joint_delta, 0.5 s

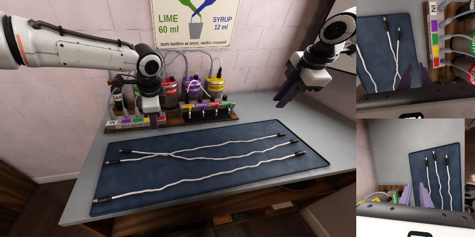R joints 127 62 -118 87 94 -83 -57, 541 -446 193, 27 -12 -95, -94 19 -29, 24. L joints 118 9 -120 80 110 -69 -23, 546 46 121, 21 5 -98, 98 6 21, 24. Torso joints 312. Base. Camera 154 -9 470, 76 -8 -65, -11 -99 0

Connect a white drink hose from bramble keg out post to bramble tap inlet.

R446521456561380465366500 L492454454510488397394500 B500500500
